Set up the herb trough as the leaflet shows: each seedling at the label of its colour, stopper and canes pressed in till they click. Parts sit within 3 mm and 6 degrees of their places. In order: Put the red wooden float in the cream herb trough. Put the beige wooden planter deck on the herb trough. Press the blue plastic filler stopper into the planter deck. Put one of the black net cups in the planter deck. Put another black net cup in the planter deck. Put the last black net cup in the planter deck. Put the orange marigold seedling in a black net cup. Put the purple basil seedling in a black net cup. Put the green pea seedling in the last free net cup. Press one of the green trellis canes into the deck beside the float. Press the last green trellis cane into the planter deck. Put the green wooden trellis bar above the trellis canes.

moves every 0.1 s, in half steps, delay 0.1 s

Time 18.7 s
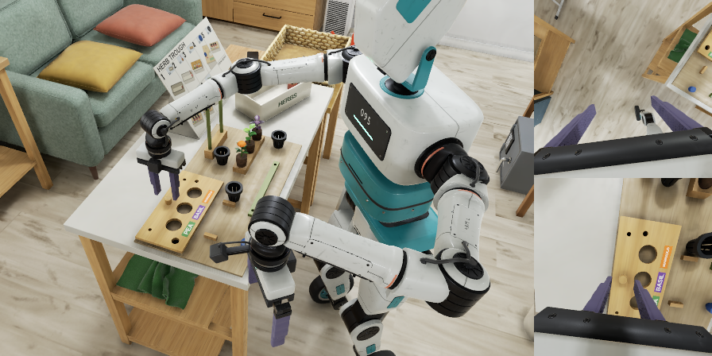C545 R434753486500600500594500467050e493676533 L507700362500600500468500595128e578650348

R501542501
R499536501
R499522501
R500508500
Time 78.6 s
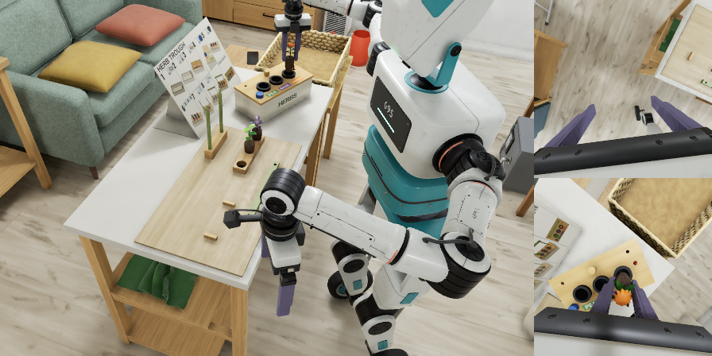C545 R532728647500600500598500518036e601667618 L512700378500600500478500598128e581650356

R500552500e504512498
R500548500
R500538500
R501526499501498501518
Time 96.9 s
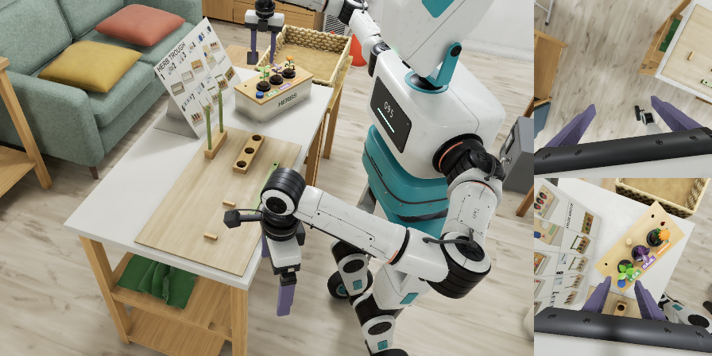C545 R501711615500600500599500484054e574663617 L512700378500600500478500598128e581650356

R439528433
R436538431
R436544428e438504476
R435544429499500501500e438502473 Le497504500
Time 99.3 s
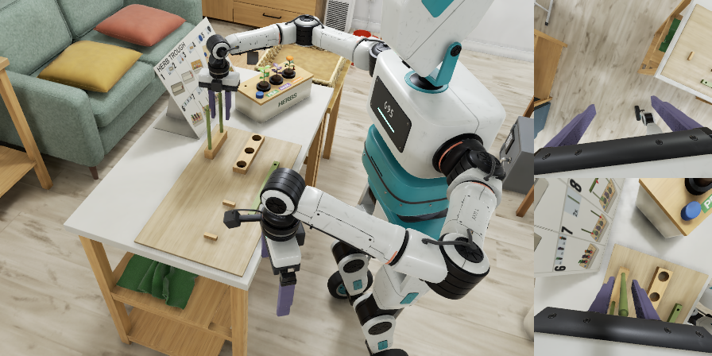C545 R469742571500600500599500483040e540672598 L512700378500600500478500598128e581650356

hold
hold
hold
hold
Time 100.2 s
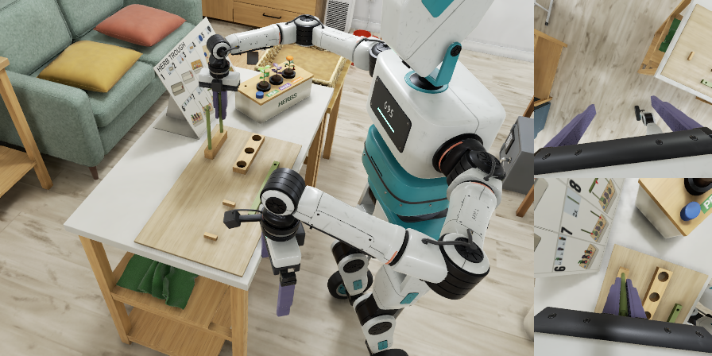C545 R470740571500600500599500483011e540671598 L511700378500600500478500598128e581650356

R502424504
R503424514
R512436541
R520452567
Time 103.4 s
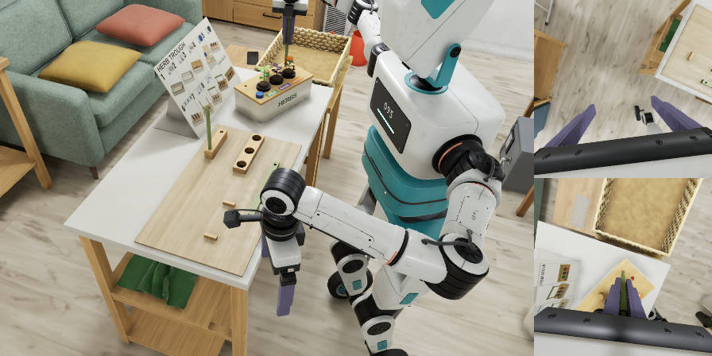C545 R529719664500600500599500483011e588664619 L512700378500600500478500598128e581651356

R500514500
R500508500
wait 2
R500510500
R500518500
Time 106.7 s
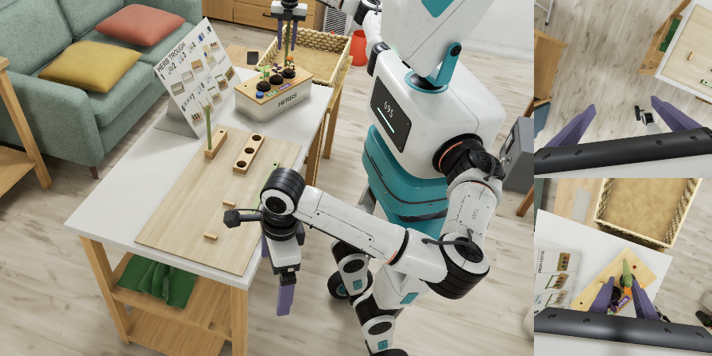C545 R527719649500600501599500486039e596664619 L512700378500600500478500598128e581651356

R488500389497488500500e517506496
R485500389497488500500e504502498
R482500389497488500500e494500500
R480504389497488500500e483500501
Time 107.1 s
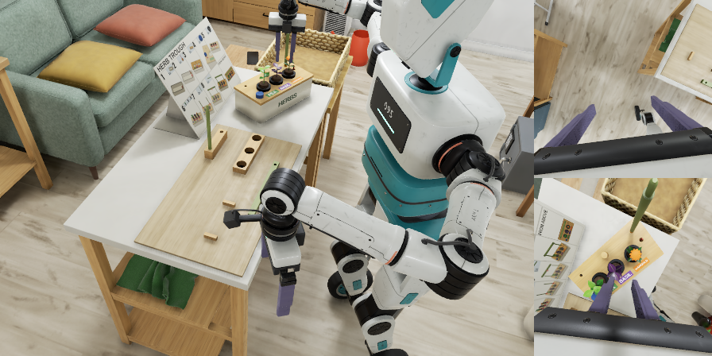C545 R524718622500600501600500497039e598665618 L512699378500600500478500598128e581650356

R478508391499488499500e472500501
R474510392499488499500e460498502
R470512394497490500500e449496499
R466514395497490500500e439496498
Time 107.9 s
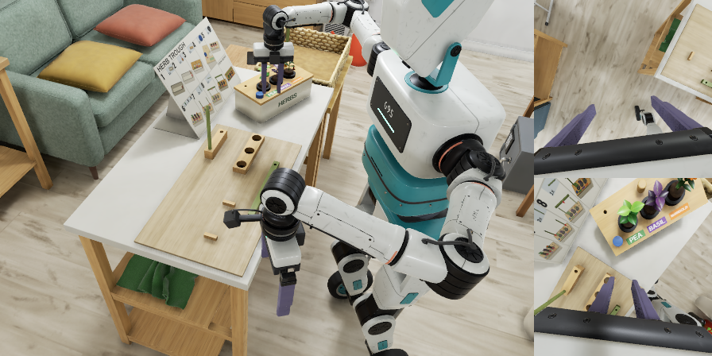C545 R510723579500600500599500513039e572664616 L512700378500600500478500598128e581650356

R439514409500488500500
R432514414499488501500
R427514420499488501500e409498452
R422514426499488501500e413496444 Le503496500
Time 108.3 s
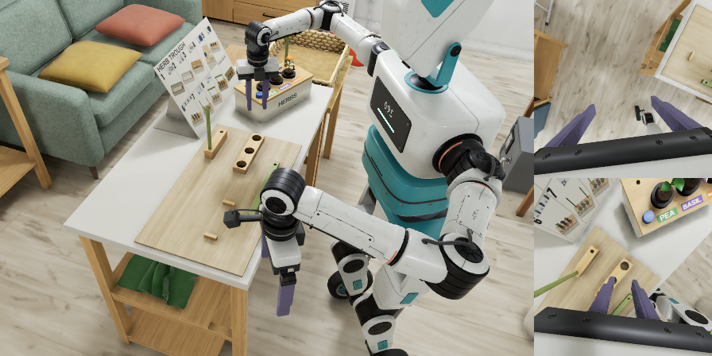C545 R497727560501600500598499522039e551664607 L511700378500600500478500598128e581650356

R415514433499488501500
R408512440500488503500
R407516447500490503500
R412526460500490503500
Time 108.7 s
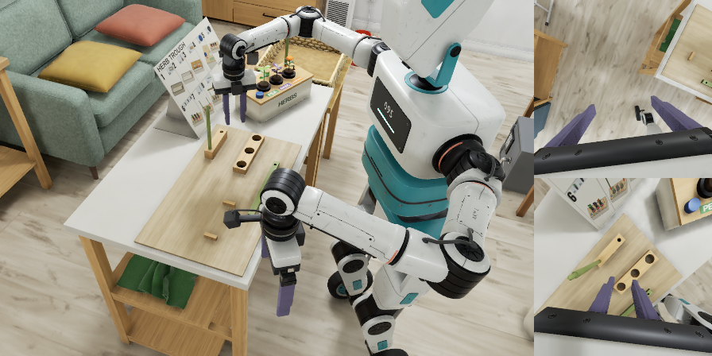C545 R478730545501600500595499530039e533665592 L511700378500600500478500598128e581650356

R424538471499490501500
R450550484
R477556495500498503500
R492536503
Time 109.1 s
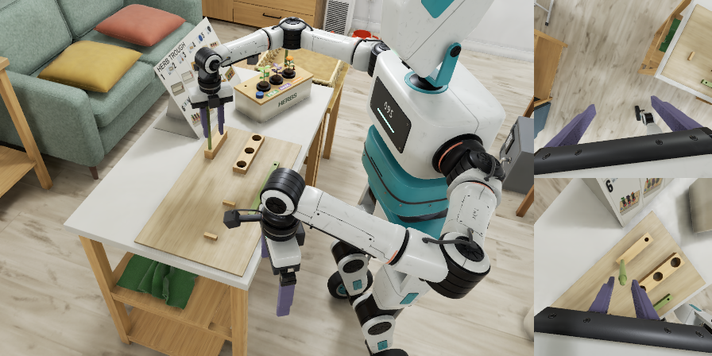C545 R465739539502600500594499535039e526669582 L511700378500600500478500598128e581650356

R497512503
hold
hold
R495500517
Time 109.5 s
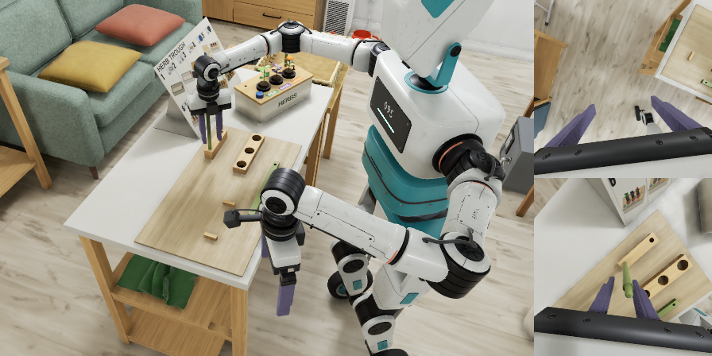C545 R464742540500600500594500535039e526669582 L512700378500600500478500598128e581650356

R489500533
R486500539
R489500533
R494500519
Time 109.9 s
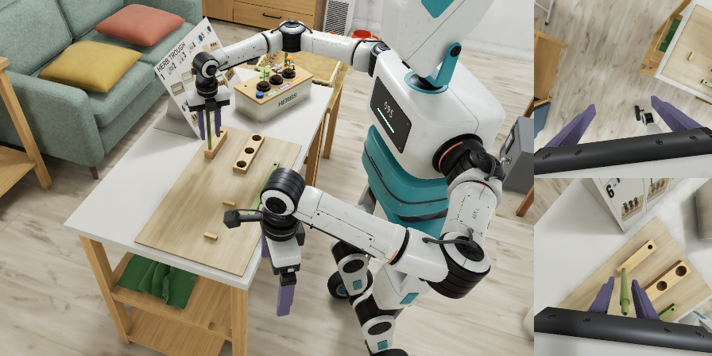C545 R462742547500600500594500535039e527669583 L511700378500600500478500598128e581650356

hold
hold
R500500500501500501460
hold
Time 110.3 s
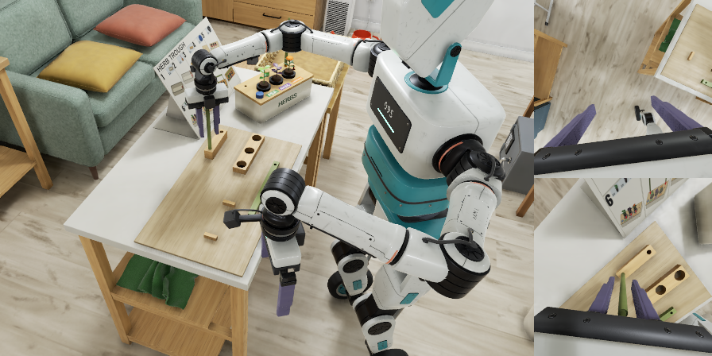C545 R461742547500600500594500535039e527669584 L512700378500600500478500598128e581650356

R500500500500500500500
hold
hold
hold
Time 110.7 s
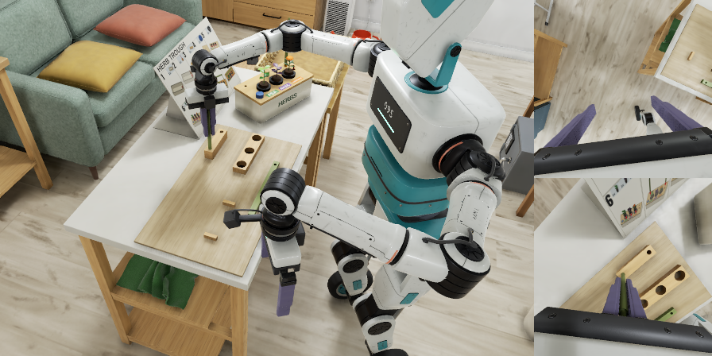C545 R461742548500600500594500535011e527669584 L512700378500600500478500598128e581650356

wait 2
R500474500
R500444500
R500428503
R503430508
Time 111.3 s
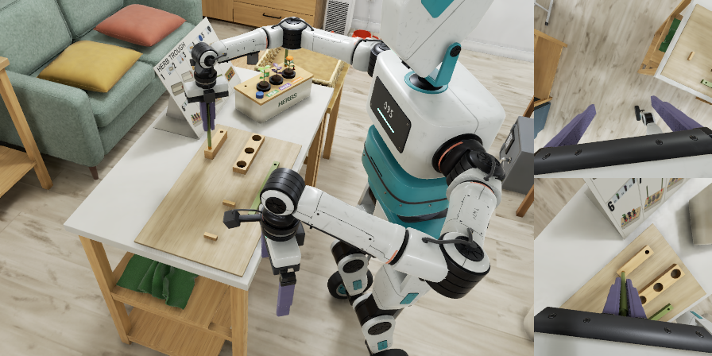C545 R461732548500600500594500535011e527666584 L512700378500600500478500598128e581650356

R511438529
R519448553
R527464577
R535478592e548490555
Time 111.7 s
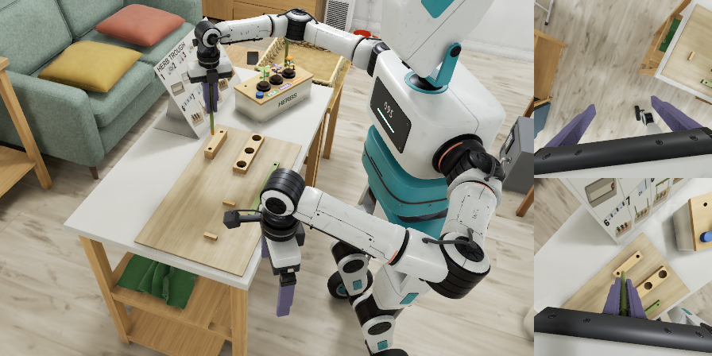C545 R465721558500600500594500535011e533662591 L512700378500600500478500598128e581650356

R535486598e553492554
R535486598
R537486596
R537484596
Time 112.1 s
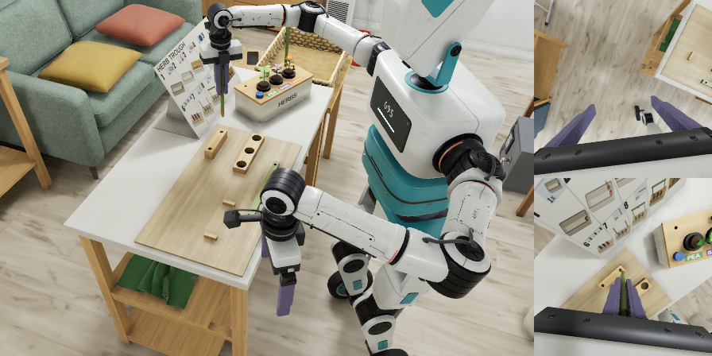C545 R473718580500600500594500535011e544661602 L512700378500600500478500598128e581650356

R535486598
R535486598
R535486598
R535486598
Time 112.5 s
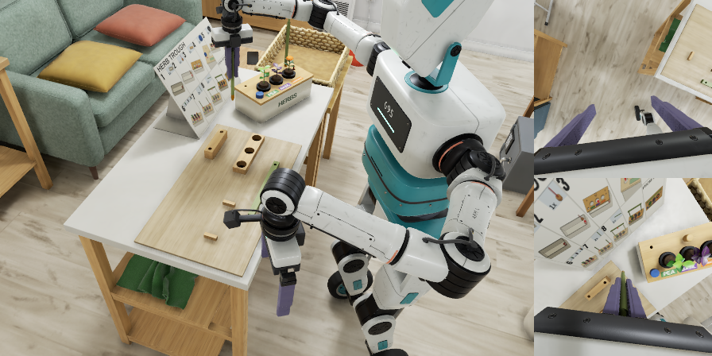C545 R482714604500600500594500535011e554661609 L512700378500600500478500598128e581650356

R537494596
R534504593
R529510581
R523512561
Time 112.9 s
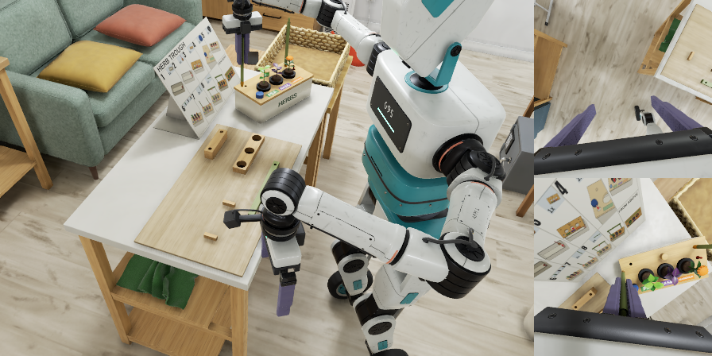C545 R489715622500600499594500535011e561662612 L512700378500600500478500598128e581650356

R513510533
R503504511
hold
hold
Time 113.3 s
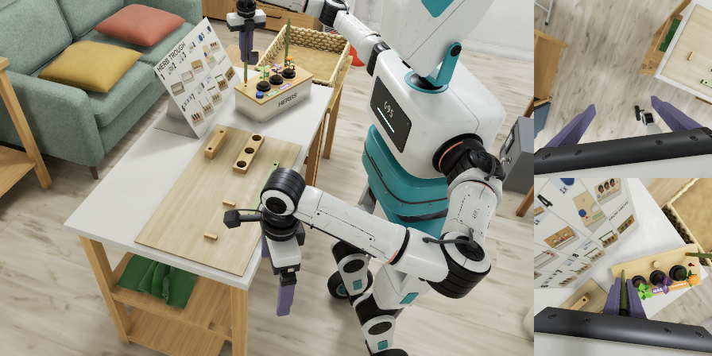C545 R489716625500600500594500535011e562662613 L512700378500600500478500598128e581650356

R501508499
R501516499
R500518500
R500516500
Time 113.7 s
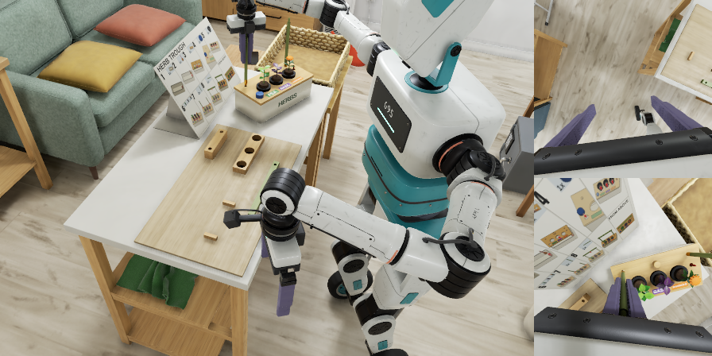C545 R490718625500600500594500535011e563663613 L512700378500600500478500598128e581650356

R500516500
R500514500
R500508500
hold
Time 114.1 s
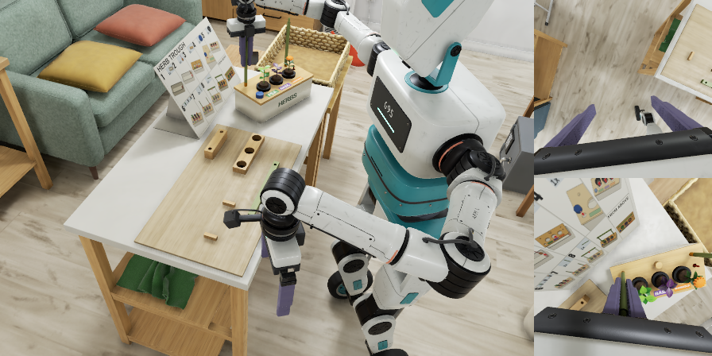C545 R490721625500600500594500535011e563663613 L512700378500600500478500598128e581650356

hold
R500510500
R500516500
R500522500
R499526501
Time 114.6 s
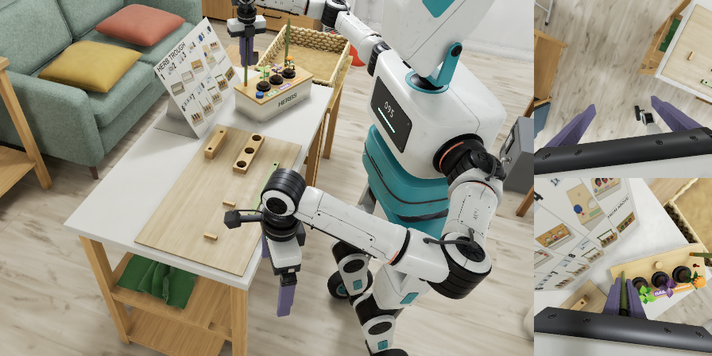C545 R490721625499600500594500535011e564663613 L512700378500600500478500598128e581650356

hold
R499524501
R499514501
R500504500
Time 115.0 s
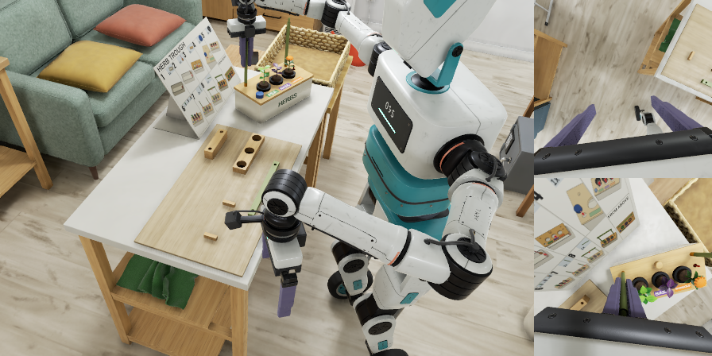C545 R490721625500600500594500535011e563663613 L512700378500600500478500598128e581650356

R500496500
R500490500
hold
hold
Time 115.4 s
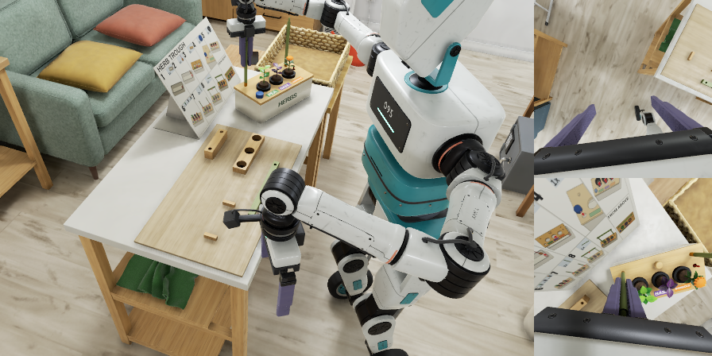C545 R490721625499600500594501535011e564663613 L511700378500600500478500598128e581650356

hold
R499500499
R501506499501500499528
R501506499
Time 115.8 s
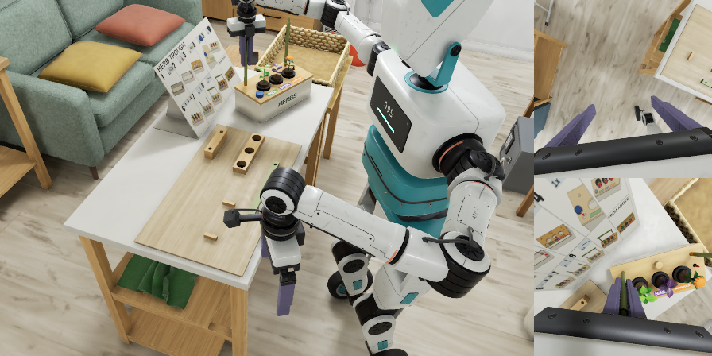C545 R490721625500600500594500535011e564663613 L511700378500600500478500598128e581650356

hold
hold
hold
hold
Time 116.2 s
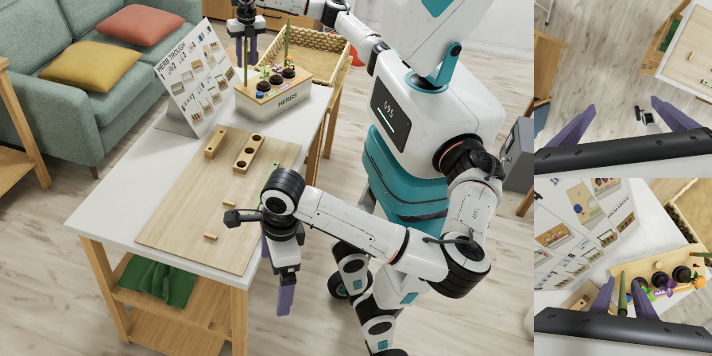C545 R490721625500600500594500535039e564663613 L512700378500600500478500598128e581650356

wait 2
R501470493
R502442483
R507442457500502500500
R511466432500504500506
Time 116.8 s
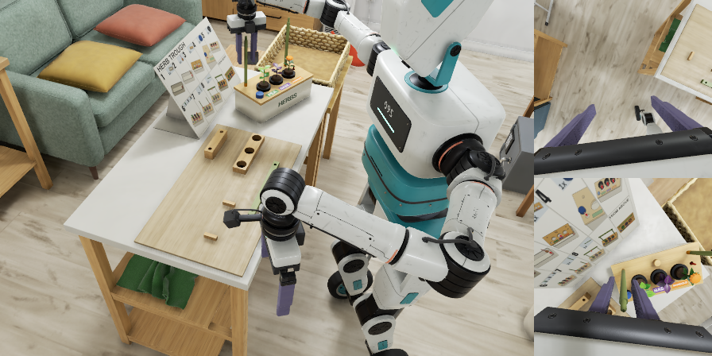C545 R490713622499600500594500535039e563662613 L512700378500600500478500598128e581650356

R513502414500510500500
R516532406499516499500
R517546402499518499500
R517548399499518499500
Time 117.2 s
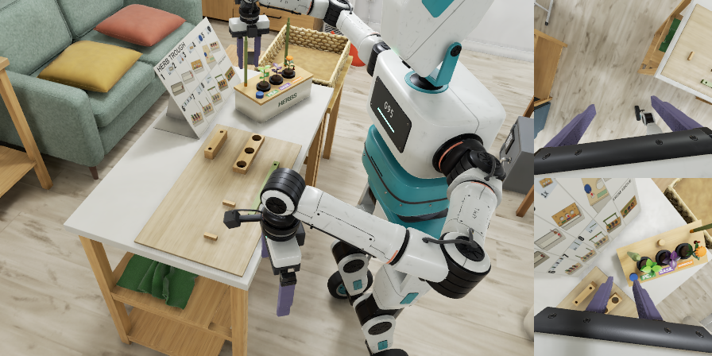C545 R493715603499600501596500527045e566663614 L512700378500600500478500598128e581650356

R517550399499520499500
R515550397497520500500
R515550397497518500500
R517550399497518500500e473498488 Le500502500
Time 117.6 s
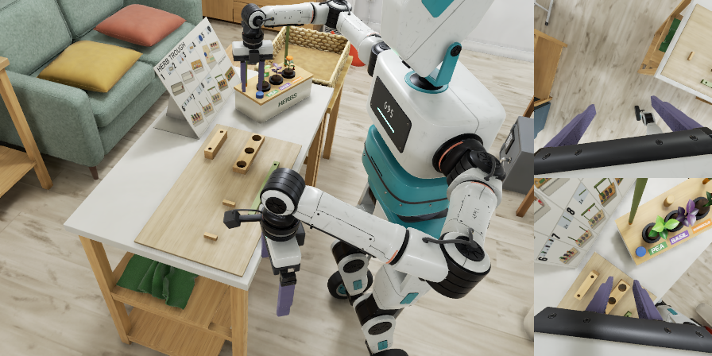C545 R497726581500600501599500513045e564664613 L512700378500600500478500598128e581650356

R517550399497518500500
R514546399497518500500
R517548399499518499500
R515548400497518500500
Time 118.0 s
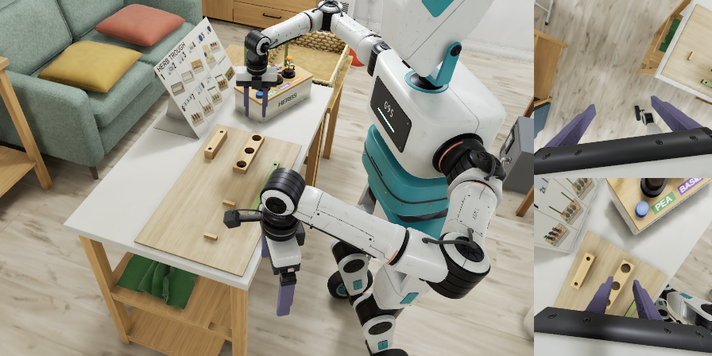C545 R501737557500600501600500497045e554665609 L512700378500600500478500598128e581650356

R515548400497518500500
R517548399500520500500e437514456
R515548400500520500500e435514449
R515548400499518501500e438518443
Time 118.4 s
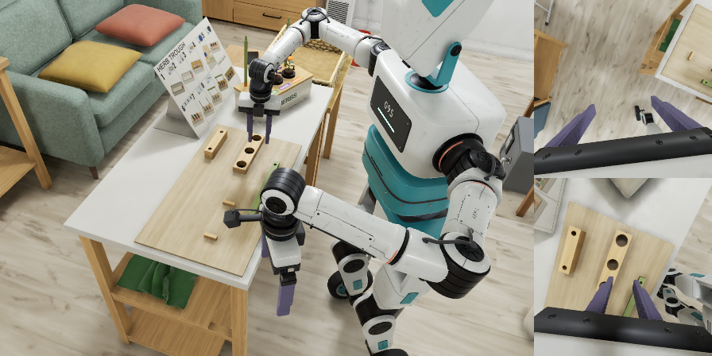C545 R504747537500600501599500485045e541669599 L512700378500600500478500598128e581650356

R515548400497518500500
R516546403497518500500
R513540414499516501500
R511532432499512501500
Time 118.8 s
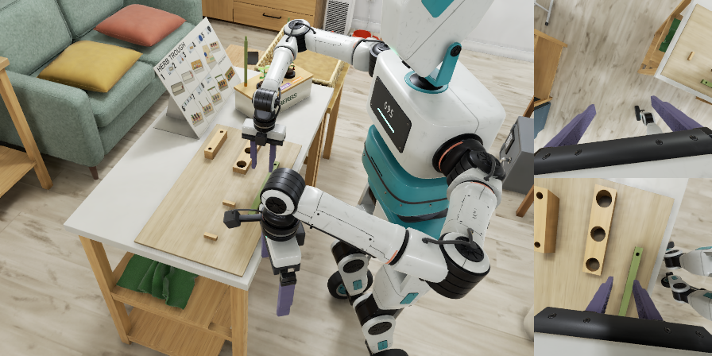C545 R508757516500600500596500472045e529675584 L511700378500600500478500598128e581650356

R507518463
R502506489500502500500
hold
hold
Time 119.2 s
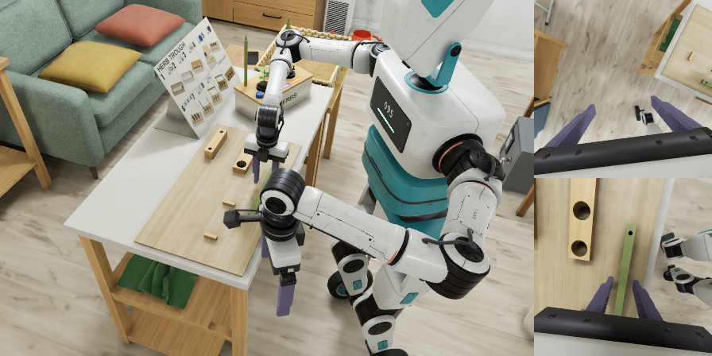C545 R509760509500600501595500467045e526677580 L512700378500600500478500598128e581650356

hold
hold
R499512501
R500524500
R500528500
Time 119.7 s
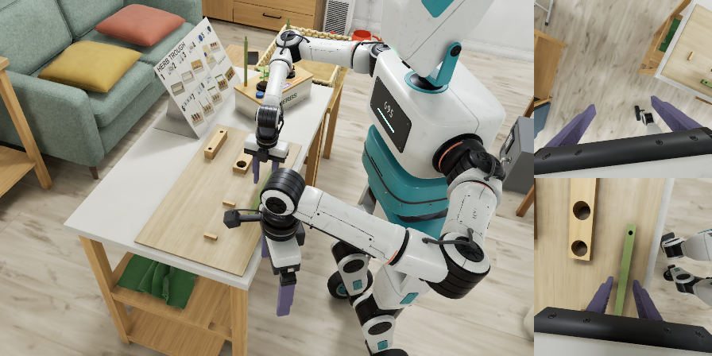C545 R509763509500600500595500468045e526678580 L512700378500600500478500598128e581650356

R500524500497502500500
R500514500
R500506500500500500500
hold
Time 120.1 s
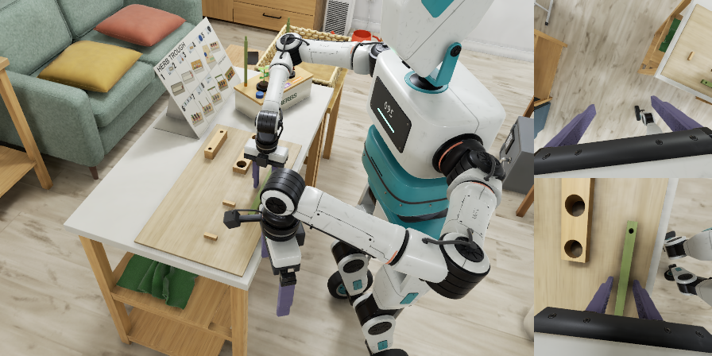C545 R509766509500600499594500467045e527679580 L512700378500600500478500598128e581650356

R500500500500500500460
R500500500500500500460
R500500500500500500460
hold
hold
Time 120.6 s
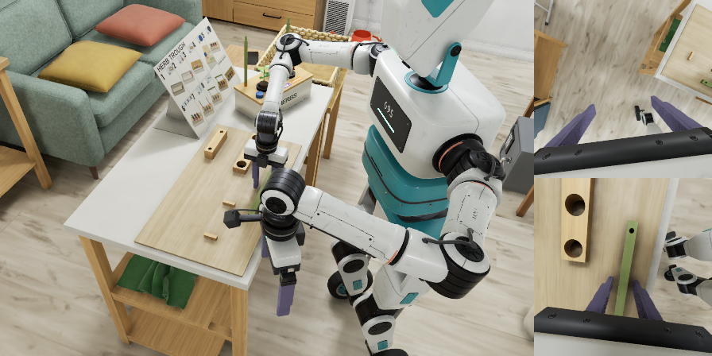C545 R509766509500600500594500467035e527679580 L512700378500600500478500598128e581650356

R500500500500500500476
hold
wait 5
R499470504
R498442514
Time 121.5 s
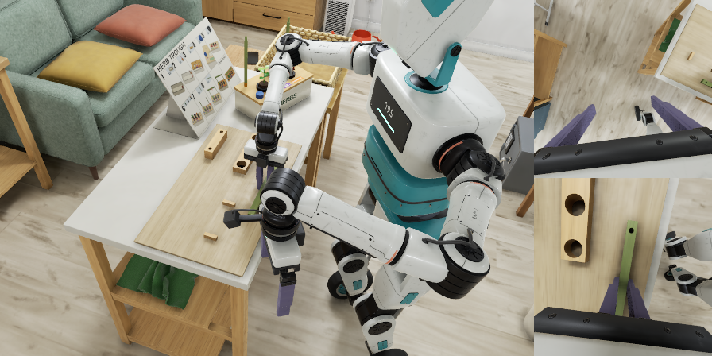C545 R509766509500600500594500467019e527678581 L511700378500600500478500598128e581650356

R492434539500504500500
R487440564500508500500
R484442580500508500500e544464562
R484444586501508499500e548462560
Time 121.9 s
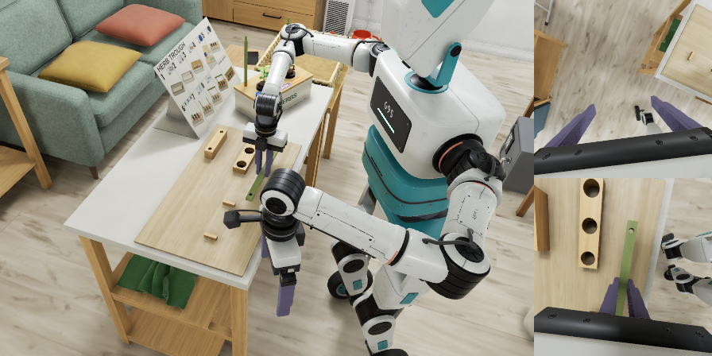C545 R506752520499600499593500464019e534671592 L511700378500600500478500598128e581650356

R488444587501508499500
R491444587501508499500
R494444589501508499500
R496444591501510499500
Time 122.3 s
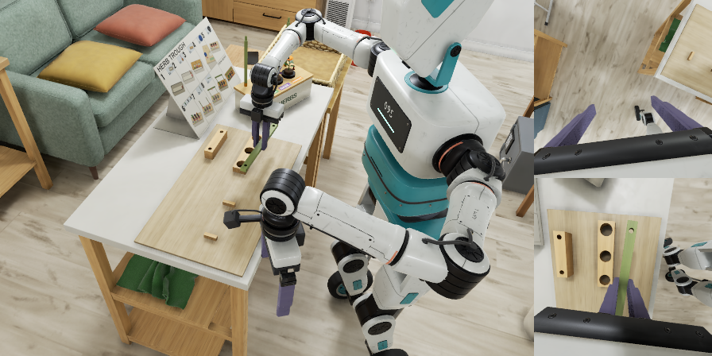C545 R504740539500600499591500458019e546666604 L512700378500600500478500598128e581650356

R497444589500510500500
R500444589501508501500
R503444589503508500500
R503444589501508499500
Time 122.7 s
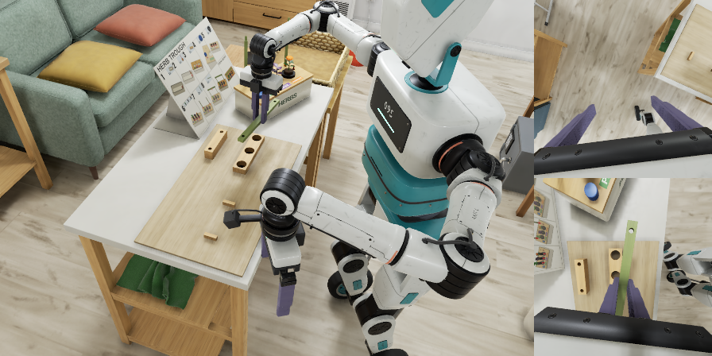C545 R504726561499600499587500452019e560664612 L512700378500600500478500598128e581650356

R504446588501508499500
R505446589501508499500
R505444589501510499500
R507444587501510501500
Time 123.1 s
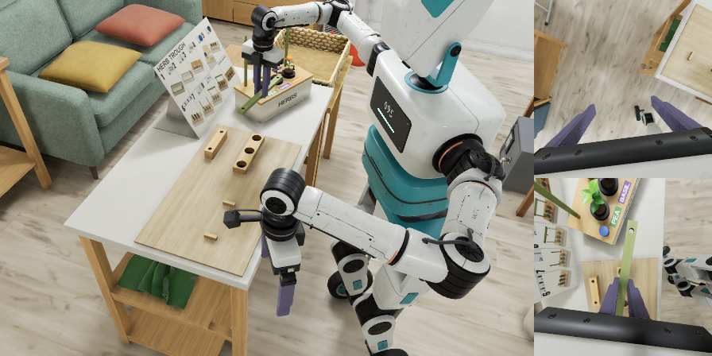C545 R504715578500600499585499447019e569663615 L512700378500600500478500598128e581650356

R508444589501508501500
R509448585501508499500
R505464559501506499500
R501480531
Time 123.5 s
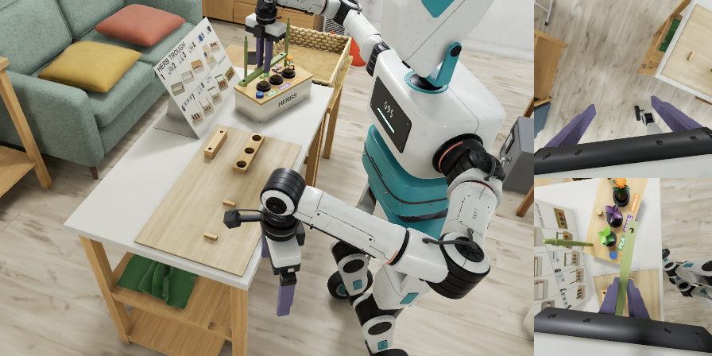C545 R506703596500600498581499441019e574663616 L512700378500600500478500598128e581650356

R501488520503502500500
R502488518
R502488518500502500500
R502488518500502500500
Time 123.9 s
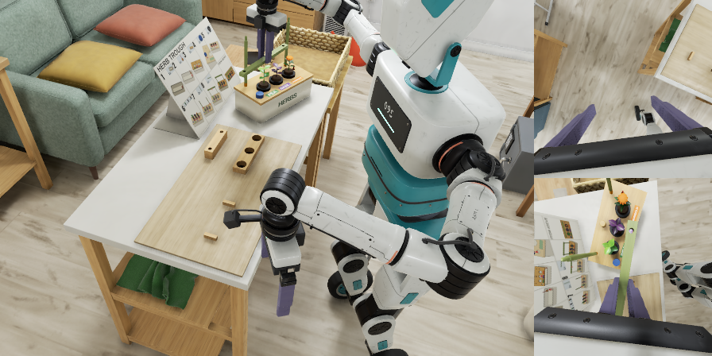C545 R507700601500600499580500440019e574663616 L512700378500600500478500598128e581650356

R502490518
R501490520500502500500
R501488520
R502488518501502499500e500494500
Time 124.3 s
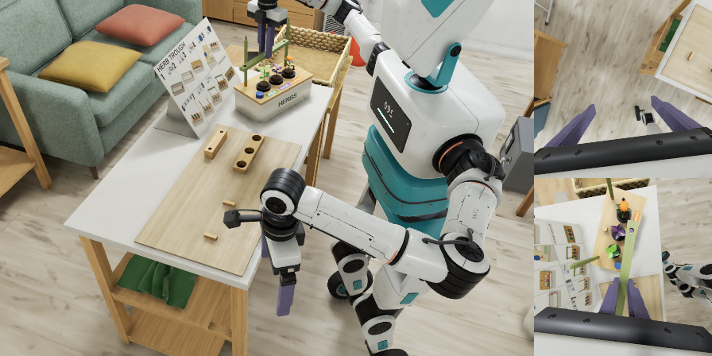C545 R507698605500600499579500439019e574663617 L512700378500600500478500598128e581650356

R502488518503502500500e500494500
R501488517501502501500
R502488518
R502488518500502500500
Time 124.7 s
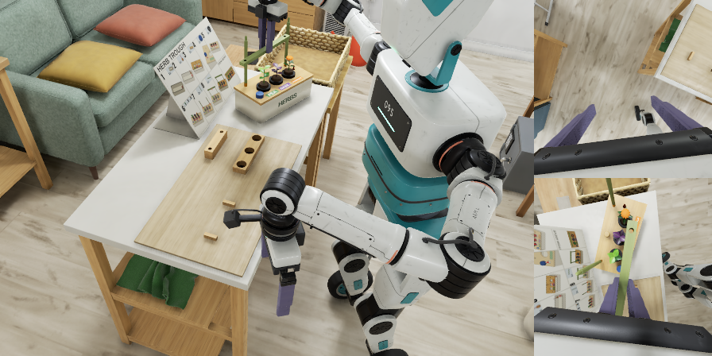C545 R507695609499600500579501438019e575662617 L511700378500600500478500598128e581650356

R502488518
R502486518500502497500
R501486520e504470498 Le501500501
R501486520501502499500e507472498
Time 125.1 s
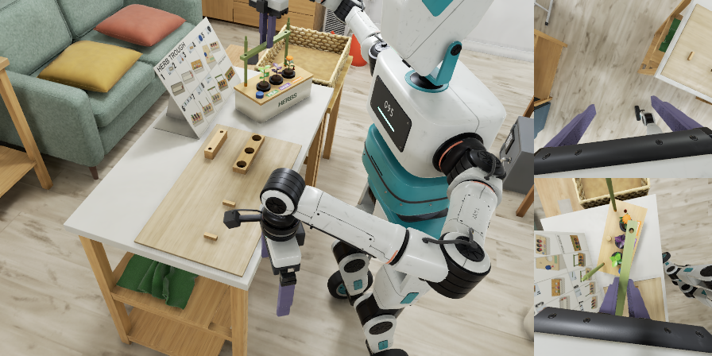C545 R508693613500600499578500437019e575659617 L512700378500600500478500598128e581650356

R500482524e503472497
R503468547500504500500e507460495
R505454572500508500500e512430490
R505448583500508503500e511406483
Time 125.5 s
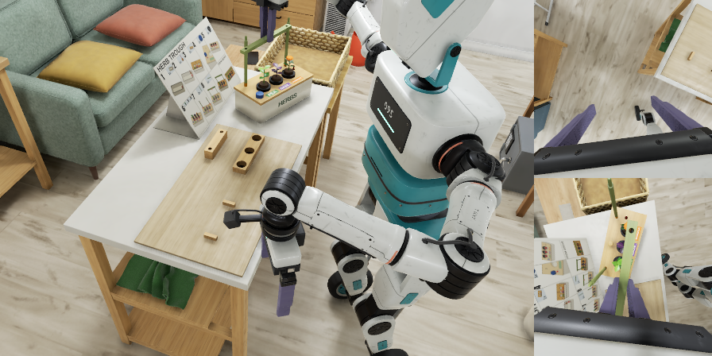C545 R508688621501600499576499435019e577649615 L511700378500600500478500598128e581650356

R504454585501508501500e499410475
R504480582501508501500e489438476
R501512576501508501500e484468482
R501540558e490498496
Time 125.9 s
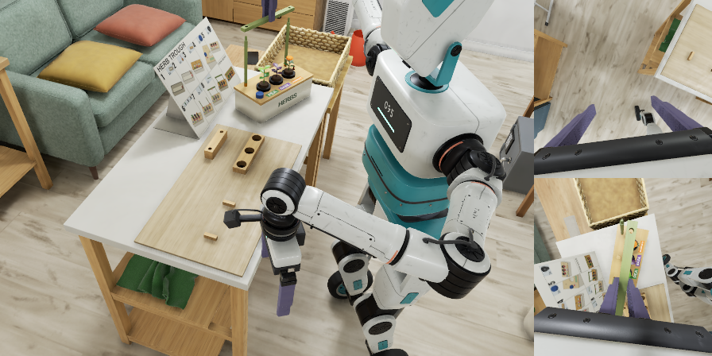C545 R509681638500600499572499431019e575635611 L512700378500600500478500598128e581650356

R500550533503502500500e500518508
R499536513
R500514503
hold
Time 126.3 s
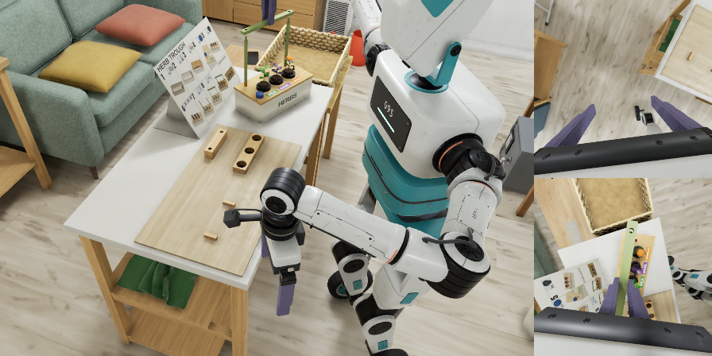C545 R509689645500600500571500429019e575637612 L511700378500600500478500598128e581650356

hold
R501510499
R501520499500502500500
R500522500
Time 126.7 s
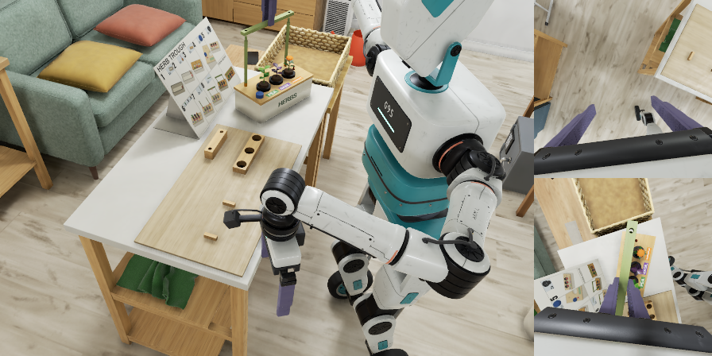C545 R509691645500600500570500429019e576639613 L512700378500600500478500598128e581650356

R500518500
R500518500
R500518500
hold
